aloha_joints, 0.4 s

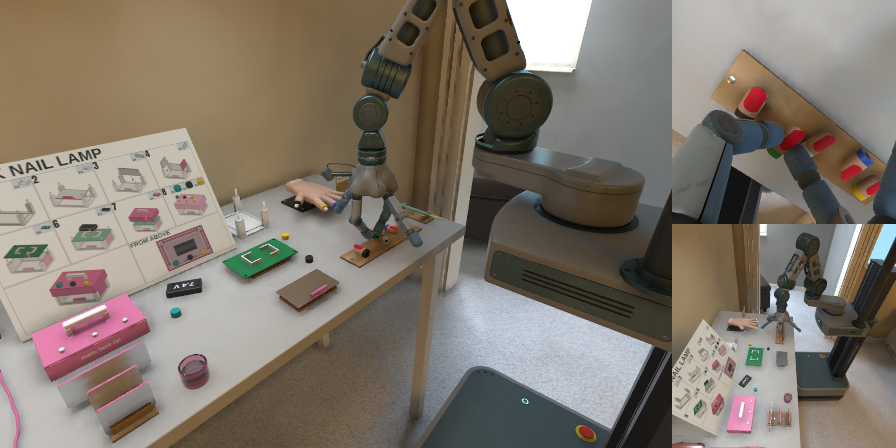R joints 11 -41 20 139 -3 23 132, 428 111 52, -6 3 -100, -18 -98 -2, 8, tips 0 -14 156, 125 0 137, 0 13 155, -126 0 136. Torso joints 581. Base. Camera -12 731 468, 59 -66 -46, -75 -66 -3
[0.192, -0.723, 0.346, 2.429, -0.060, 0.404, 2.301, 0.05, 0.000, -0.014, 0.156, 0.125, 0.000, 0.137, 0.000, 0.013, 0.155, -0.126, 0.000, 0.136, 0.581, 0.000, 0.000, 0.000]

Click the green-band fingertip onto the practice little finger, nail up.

[0.300, -0.807, 0.289, 2.343, -0.057, 0.541, 1.795, 0.00, 0.000, 0.006, 0.145, 0.126, 0.000, 0.136, 0.000, -0.019, 0.132, -0.126, 0.000, 0.136, 0.581, 0.000, 0.000, 0.000]
